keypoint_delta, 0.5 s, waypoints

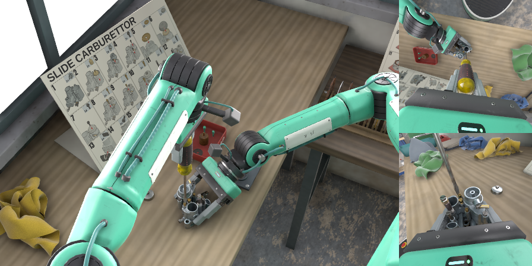R -33 1033 648, -74 47 -49, -55 0 83, 75. L -41 798 637, -7 100 3, -48 -1 -88, 31. Base. Camera 1053, -1 76 65, 100 1 0

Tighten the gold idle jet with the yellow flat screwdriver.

R500501501494499508505500492 L500499509534501509465500454 B500501500
